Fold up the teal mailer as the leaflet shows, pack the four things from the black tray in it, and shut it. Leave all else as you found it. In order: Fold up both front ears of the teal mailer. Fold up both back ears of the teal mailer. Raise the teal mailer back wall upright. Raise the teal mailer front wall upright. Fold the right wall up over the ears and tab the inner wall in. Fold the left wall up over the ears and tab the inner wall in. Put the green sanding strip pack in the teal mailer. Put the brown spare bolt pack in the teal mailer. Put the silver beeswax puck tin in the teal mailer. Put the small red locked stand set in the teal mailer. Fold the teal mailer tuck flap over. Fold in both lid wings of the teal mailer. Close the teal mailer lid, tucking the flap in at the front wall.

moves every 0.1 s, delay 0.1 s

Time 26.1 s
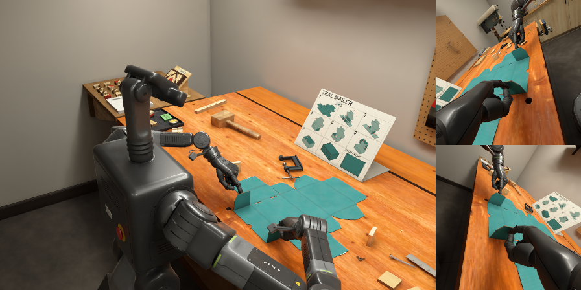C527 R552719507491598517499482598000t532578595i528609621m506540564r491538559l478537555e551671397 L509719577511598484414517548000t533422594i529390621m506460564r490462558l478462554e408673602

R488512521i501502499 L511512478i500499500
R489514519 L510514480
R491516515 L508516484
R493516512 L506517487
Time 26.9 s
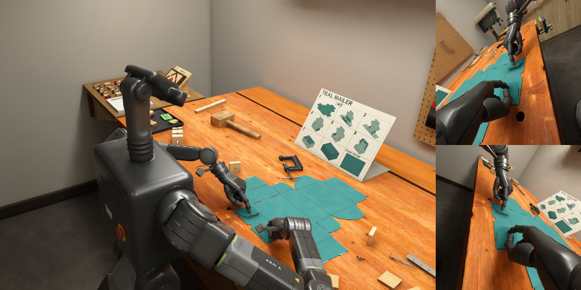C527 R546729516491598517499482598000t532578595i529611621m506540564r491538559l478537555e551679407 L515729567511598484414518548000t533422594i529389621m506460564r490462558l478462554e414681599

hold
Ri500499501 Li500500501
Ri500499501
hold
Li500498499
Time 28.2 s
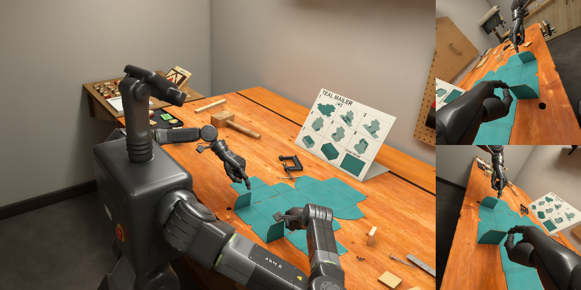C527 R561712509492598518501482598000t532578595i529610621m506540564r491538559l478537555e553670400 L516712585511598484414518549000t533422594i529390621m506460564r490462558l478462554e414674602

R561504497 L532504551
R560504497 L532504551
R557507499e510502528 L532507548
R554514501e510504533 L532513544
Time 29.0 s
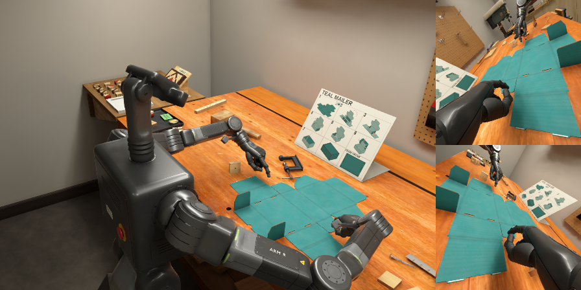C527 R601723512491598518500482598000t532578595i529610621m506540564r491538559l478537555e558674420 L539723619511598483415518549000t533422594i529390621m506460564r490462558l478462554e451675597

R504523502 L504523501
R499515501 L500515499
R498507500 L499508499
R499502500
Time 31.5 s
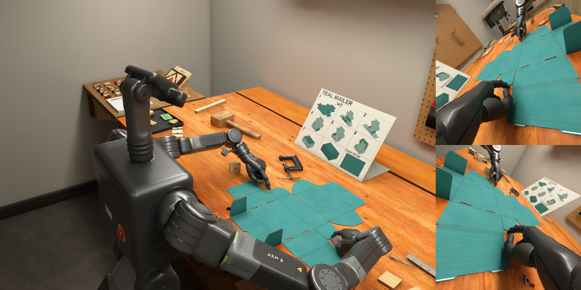C527 R600731506491598518500482598000t532578595i531609621m506540564r491538559l478537555e555678418 L539731610511598483415518549000t533422594i532390621m506460564r490462558l478462554e448681596

R500500506i498498501 L505500496i498500501
R498501505i498501501
R498502503499500500500i498503500 Li498499500
R499501502i498504499 L501501497i498497499
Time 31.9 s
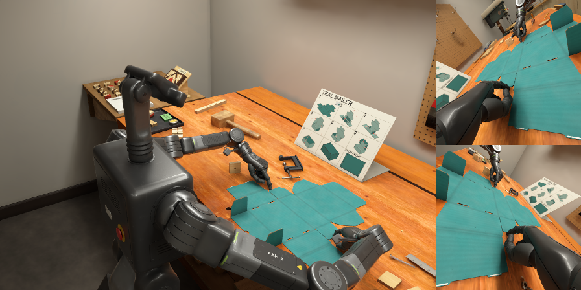C527 R601731508491598519500481598000t532578595i530604623m506540564r491538559l478537555e556678420 L541731610512598483415518549000t533422594i530394623m506460564r490462558l478462554e450680595

R499499502497500500500i498506498 L501499497502500502500i498497499
R499495503496500498500 L501495497504500503500i498495498
R498489503494500497500 L502490497505500503500i499494498
R497483504493500496500 L502484496507500504500
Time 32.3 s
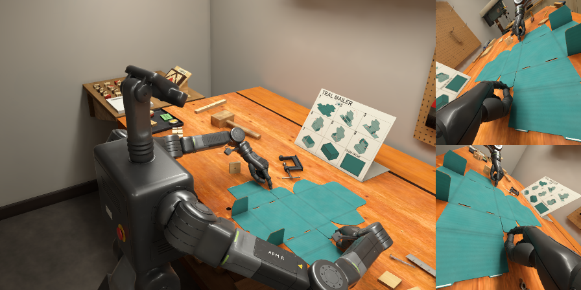C527 R601730508492598516499484599000t532578595i527606623m506540564r491538559l478537555e556677420 L541730610510599486414515549000t533422594i527395623m506460564r490462558l478462554e450680595

R495477505491500496500 L502478494509499504500i501492497
R493474508490500495500i502506498 L502473490510500505500i502492497
R492472511489500494500 L504472487511500506500i503491497
R491473513490500494500i503507497 L506474486511500506500i503490496
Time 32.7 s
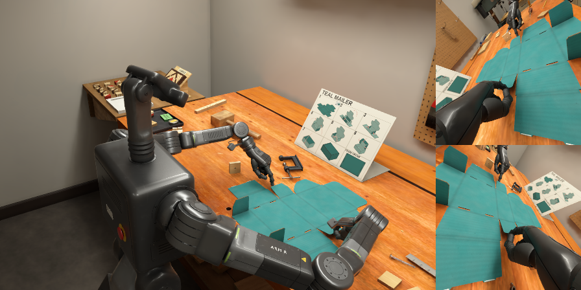C527 R600723509499600504499496600000t532578595i525604624m506540564r491538559l478537555e558671420 L542723609503600497413504550000t533422594i526394623m506460564r490462558l478462554e449676598

R491476515490499495500i504508497 L507477484510500505500i504490496
R491481514491499496500i505510496 L507481484508501505500i504490496
R491485514492499496500i505511496 L507485485507501505500i505488495e511488499
R493492508496499498500i506512495 L503493491503501502500i506488495e506493500
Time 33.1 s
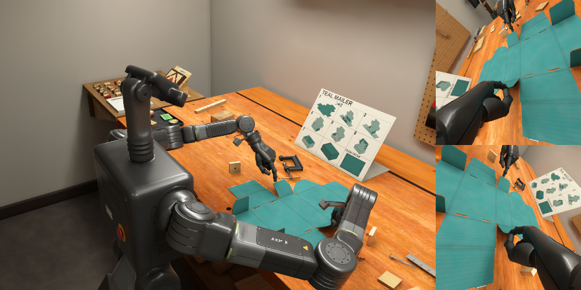C527 R598713514507599491500509600000t532578595i527604623m506540564r491538559l478537555e561664426 L544713605496599510413491549000t533422594i527394623m506460564r490462558l478462554e452670599

R498501499503499502500i506513495 L498502499497501499500i506487495e498500501
R502509491508500505500i506513494 L494509507492500497500i505489495
R505512487510500506500i505511495 L493512511490500496500i504492496
R506519485511499507500 L491519514488500494500i502494497
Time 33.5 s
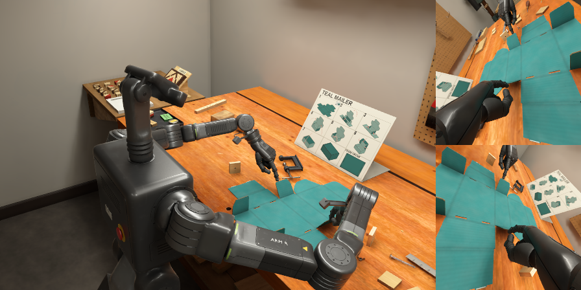C527 R599714512504600497500503600000t532578595i531614619m506540564r491538559l478537555e561665424 L544714606499600505413497550000t533422594i531384619m506460564r490462558l478462554e451670599

R509532480513499508500i501506497e490521487 L488532518486501493500
R508540480513500507500i498497502 L487540518486500493500i498506503
R505536487511501505500i496492504 L492537511490500494500i496510505
R501525495507500503500i496490505 L497525503494500496500i496510504
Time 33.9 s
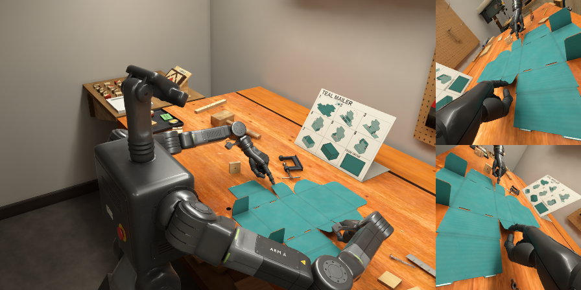C527 R602726507493599513499487599000t532578595i532618618m506540564r491538559l478537555e558672419 L540726611508599487414513549000t533422594i532383619m506460564r490462558l478462554e449676598

R500512498i498495502 L499512500
R499503499i499496502
hold
Ri500499500 L498499499
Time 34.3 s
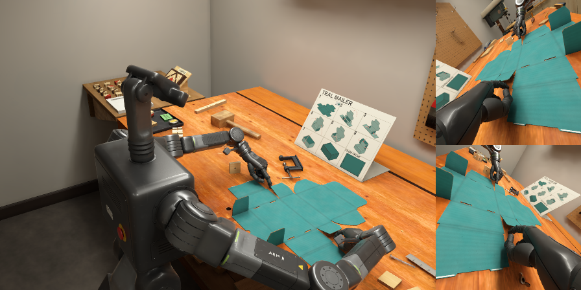C527 R602731506491598517500483598000t532578595i529610621m506540564r491538559l478537555e556677419 L540731612511598484415517549000t533422594i529390621m506460564r490462558l478462554e450679595

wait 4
Li501501500
L499498499
hold
hold
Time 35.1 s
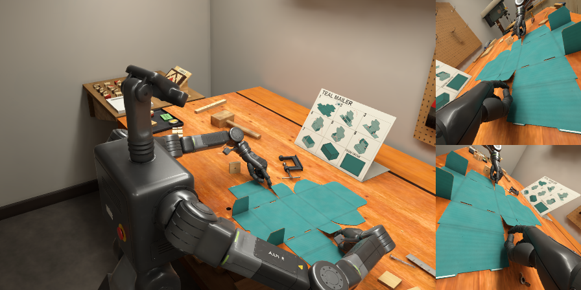C527 R602731506491598517500483599000t532578595i529610621m506540564r491538559l478537555e556677419 L540731612511598484414517549000t533422594i529390621m506460564r490462558l478462554e450679596

L499499500
hold
R500499501 L500499499
R501498507 L507498496i499500500
R501497514 L513497493
R500493514 L513493491
R498489511 L508488492
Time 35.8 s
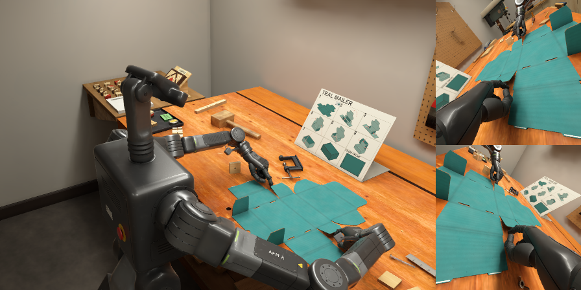C527 R602731509491598517500483599000t532578595i529610621m506540564r491538559l478537555e556677422 L542731611511598484415517549000t533422594i529391621m506460564r490462558l478462554e452679595

R496483507 L504483492
R494481508i500501500 L503481490i501499500
R493481509500500500500 L504480489
R492481512i500501500 L506481487i501498500
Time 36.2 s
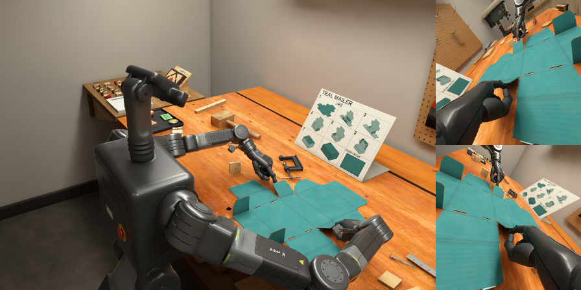C527 R601726512491598517500483598000t532578595i528609621m506540564r491538559l478537555e557675423 L545725608511598484415517549000t533422594i528391622m506460564r490462558l478462554e453678595

R491482516 L508482484
R489485519i501502499e504492507 L510485480i501498499
R487491522 L511490477i501498499
R486496523 L512496475e507500496
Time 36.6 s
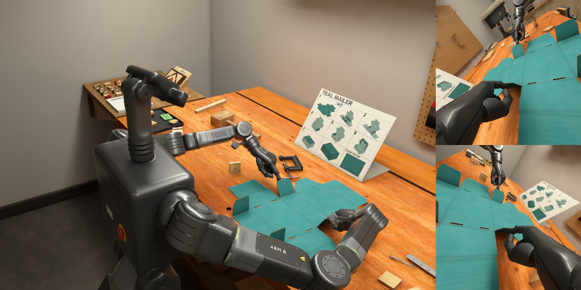C527 R598720518491598517500483599000t532578595i528609622m506540564r491538559l478537555e558673424 L548719602511598484414517549000t533422594i529391622m506460564r490462558l478462554e453677596

R486503524 L512503475e507502495
R487507523 L512507476e508504493
R487511522i501502499 L510512477i500498499e508507492
R489514519 L509514480
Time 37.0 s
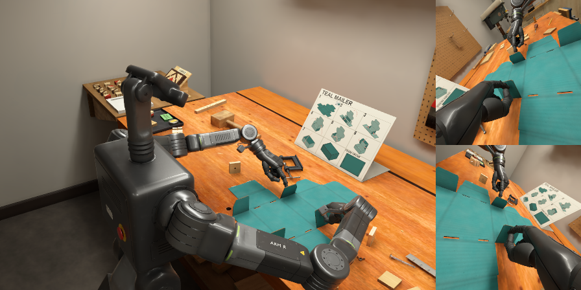C527 R593720527491598517500483598000t532578595i529610621m506540564r491538559l478537555e559673429 L554720593511598484414517549000t533422594i529390621m506460564r490462558l478462554e455678594

R490516515 L507516483
R492516511 L506516487
R494515508i500501500 L503515491
R496512505 L502512494
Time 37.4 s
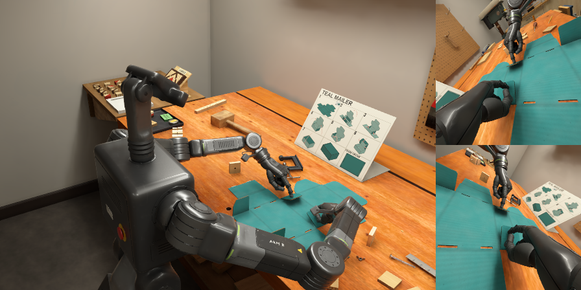C527 R589726533491598517500483598000t532578595i529611621m506540564r491538559l478537555e558676434 L557726587511598484415517549000t533422594i529389621m506460564r490462558l478462554e458681591

R498507502i500500501 L500507497
hold
L499501499i500501500
Ri499499500
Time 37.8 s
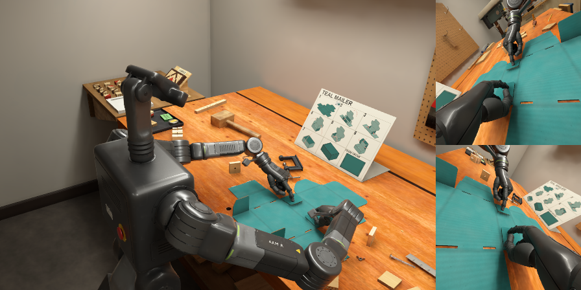C527 R588729534491598518500482598000t532578595i529611621m506540564r491538559l478537555e557677436 L558729586511598484415518549000t533422594i529389621m506460564r490462558l478462554e459682590

R499501500 L500500499
Li500502501
hold
R501492495 L497489504
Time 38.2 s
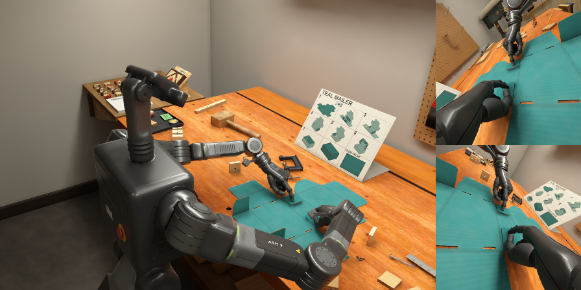C527 R588729535491598518500482598000t532578595i529611621m506540564r491538559l478537555e557678436 L558729586511598484415518549000t533422594i529389621m506460564r490462558l478462554e459682590

R504475489 L493470511i500502501
R508460483i500499501 L487453517
R509452481 L480448516500500500500
R509454481i500499500e507477485 L472453510i500499500e475483521
